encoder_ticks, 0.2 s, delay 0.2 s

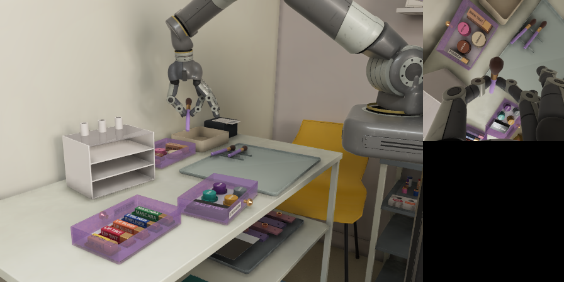R joints -30 51 -54 84 13 73 108, 688 -81 208, 1 -17 -98, -91 -42 6, 7, tips 0 -16 175, 30 98 175, 0 14 177, -30 95 176. Torso joints 775. Base. Camera 91 1086 460, 38 -88 -26, -92 -40 1
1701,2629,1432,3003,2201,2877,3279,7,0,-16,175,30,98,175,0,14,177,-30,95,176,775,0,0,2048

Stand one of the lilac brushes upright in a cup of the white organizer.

1518,2648,1381,3008,2179,2666,3332,0,0,-6,170,30,94,177,0,-4,169,-30,94,176,775,0,0,2048
